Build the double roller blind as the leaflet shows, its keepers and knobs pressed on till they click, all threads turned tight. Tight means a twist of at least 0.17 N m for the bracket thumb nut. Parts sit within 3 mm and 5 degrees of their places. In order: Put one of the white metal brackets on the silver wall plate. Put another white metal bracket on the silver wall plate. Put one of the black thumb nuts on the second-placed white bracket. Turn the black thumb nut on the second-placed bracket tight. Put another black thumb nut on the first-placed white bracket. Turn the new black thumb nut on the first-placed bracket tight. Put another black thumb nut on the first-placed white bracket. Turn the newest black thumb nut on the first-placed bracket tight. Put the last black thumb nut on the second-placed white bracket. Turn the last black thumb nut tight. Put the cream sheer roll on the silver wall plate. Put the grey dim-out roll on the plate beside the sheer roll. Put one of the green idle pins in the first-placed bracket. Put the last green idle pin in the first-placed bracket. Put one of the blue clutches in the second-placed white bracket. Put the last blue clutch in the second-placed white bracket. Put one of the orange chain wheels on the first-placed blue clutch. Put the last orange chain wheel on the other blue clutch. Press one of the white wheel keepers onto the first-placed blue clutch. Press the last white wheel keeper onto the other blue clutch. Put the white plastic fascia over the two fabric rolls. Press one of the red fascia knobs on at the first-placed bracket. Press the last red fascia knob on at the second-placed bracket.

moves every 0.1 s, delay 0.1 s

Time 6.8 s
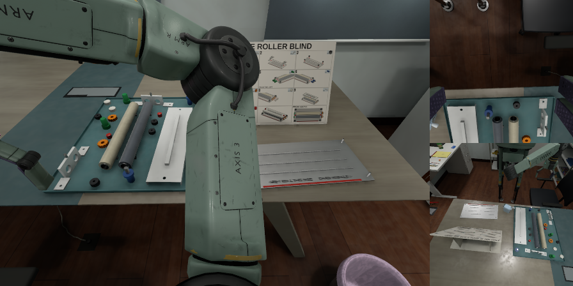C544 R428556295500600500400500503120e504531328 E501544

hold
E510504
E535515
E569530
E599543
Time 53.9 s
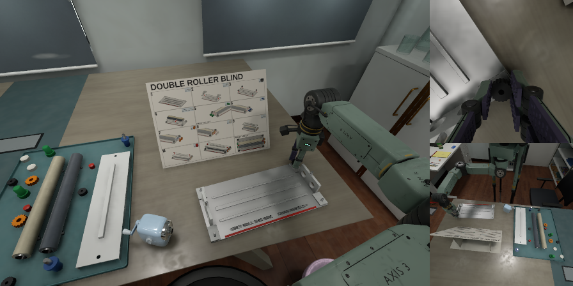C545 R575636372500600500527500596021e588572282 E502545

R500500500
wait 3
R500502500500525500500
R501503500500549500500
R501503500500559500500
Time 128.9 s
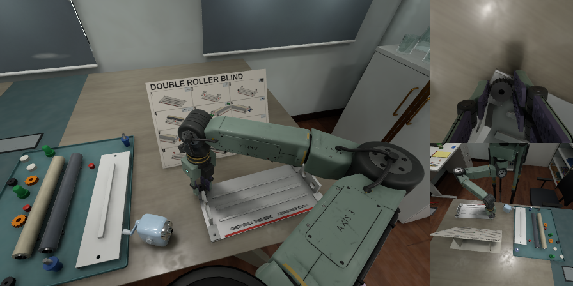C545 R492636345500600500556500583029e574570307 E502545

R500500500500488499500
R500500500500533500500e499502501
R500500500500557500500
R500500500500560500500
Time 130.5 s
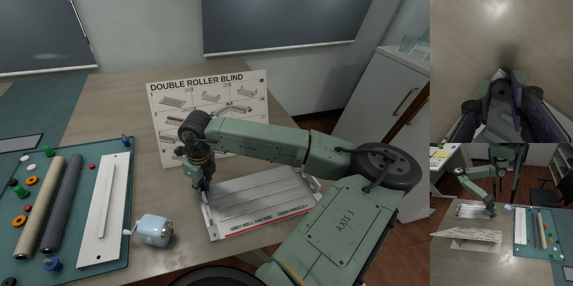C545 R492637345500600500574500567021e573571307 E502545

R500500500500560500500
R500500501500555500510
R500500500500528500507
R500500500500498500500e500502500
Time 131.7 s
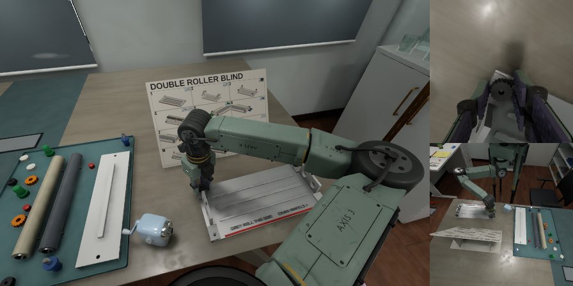C545 R492637345500600500555500583029e573570307 E502545

R500500500500489500500
R500500500500534500500
R500500500500556500500
R500500500500561500500
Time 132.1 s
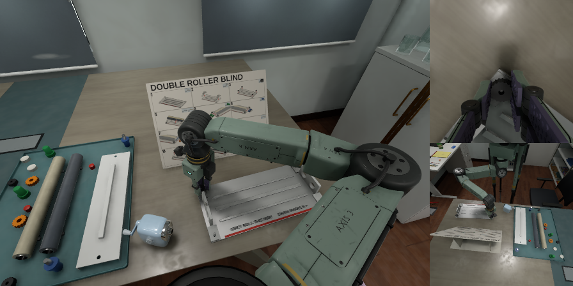C545 R492637345500600500574500567022e573571307 E502545

R500500500500561500500
R500500500500553500510e500501500
R500500500500511500506
R500500500500470500500
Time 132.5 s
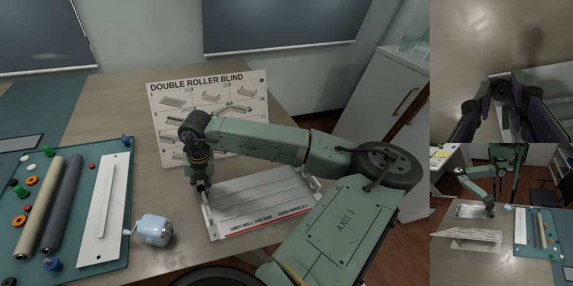C545 R491637345500600500599500513025e573570307 E502545

R500500500500460500500
R500500500500471500500
R500500500500478500500
R500500500500480500500
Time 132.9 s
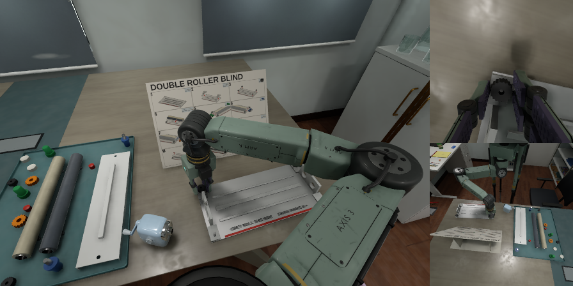C545 R491637345500600500583500556028e573570307 E502545

R500500500500480500500
R500500500500477500500
R500500500500464500500
R500500500500458500487e500503500
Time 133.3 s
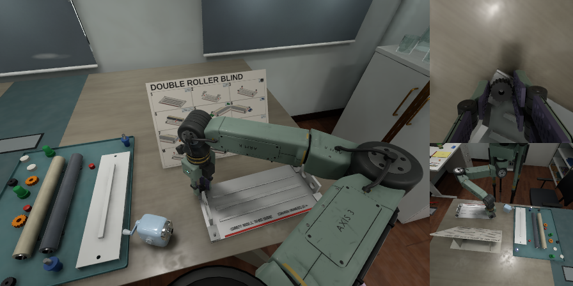C545 R491637345500600500555500583028e573570307 E502545

R500500500500490500500
R500500500500534500500
R500500500500555500500
R501500500500560500500e501500499
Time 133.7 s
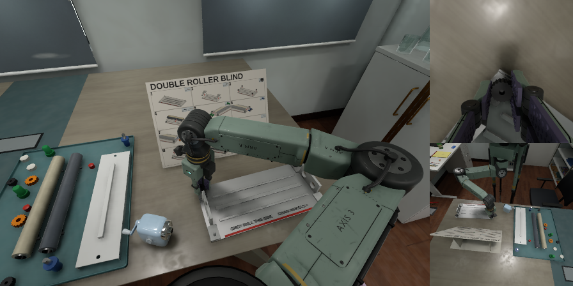C545 R491637345500600500574500567022e573570307 E502545

R501500500500561500500
R501500500500552499510
R501500500500512499507
R500500500500468500500
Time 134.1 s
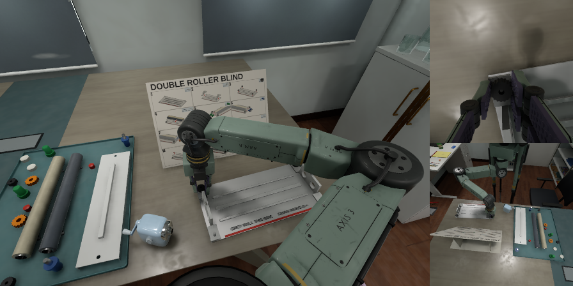C545 R492637345500600500599500513029e573569307 E502545

R500500500500444500500e500504500
R500500500500440500500
R500500500500439500500
R500500500500443500500
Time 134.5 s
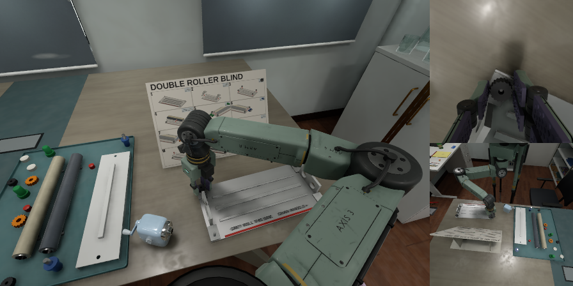C545 R492637345500600500556500583029e573570307 E502545

R500500500500464500500
R500500500500486500500
hold
hold
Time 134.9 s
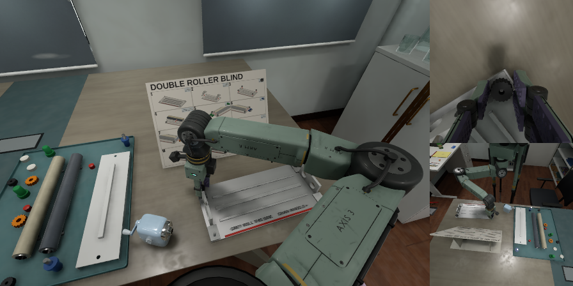C545 R492637345500600500527500596029e573570307 E502545

R500500500500525500487
R500500500500549500500e499503501
R500500500500561500500
R500500500500560500500
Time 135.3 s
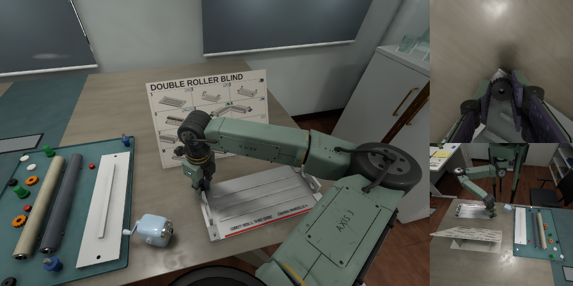C545 R492637345500600500574500567023e573571307 E502545

R500500500500560500500
R500500500500555500506
R500500500500527500500
R500500500500498500500
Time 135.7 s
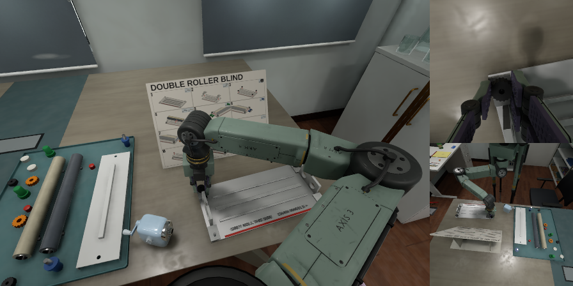C545 R492637345500600500600500504026e573570307 E502545

R500500500500483500500
R500500500500480500500
R500500500500480500500
R500500500500477500500
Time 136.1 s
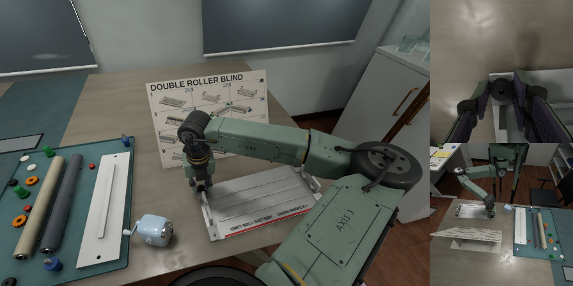C545 R492637345500600500596500530028e573570307 E502545

R500500500500463500500e500504500
R500500500500449500500
R500500500500441500500
R500500500500447500487
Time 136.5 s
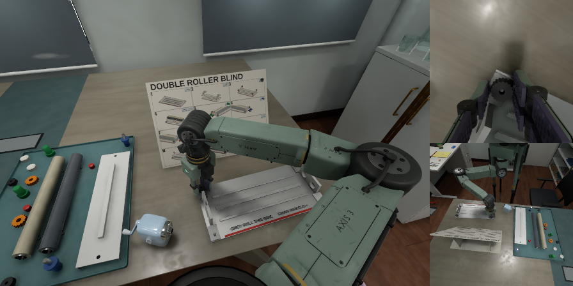C545 R492637345500600500557500582028e573571307 E502545

R500500500500488500500
R500500500500534500500
R500500500500556500500e500500500
R500500500500561500500
